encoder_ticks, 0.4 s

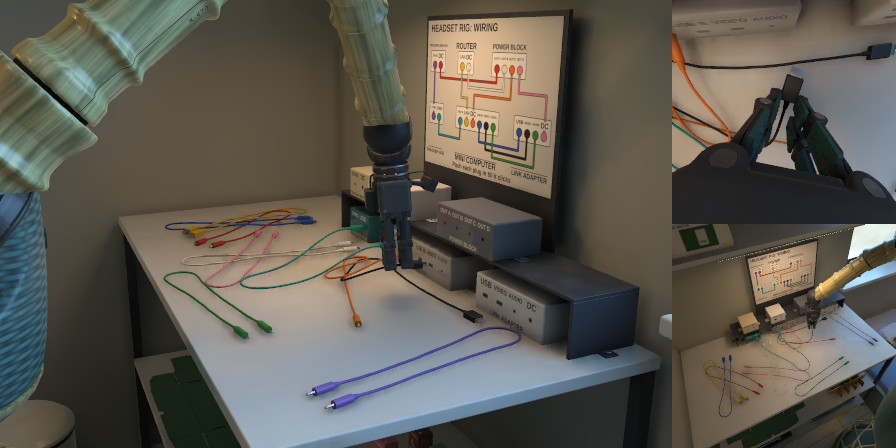R joints 133 8 23 99 -40 -42 74, 779 -99 74, 7 -5 -100, -54 -84 1, 19. Torso joints 559. Camera -18 -1038 464, 56 79 -26, 82 -58 -1
3563,2135,2309,3173,1592,1573,2894,19,559

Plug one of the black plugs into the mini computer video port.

3507,2141,2367,3133,1537,1566,2712,0,559
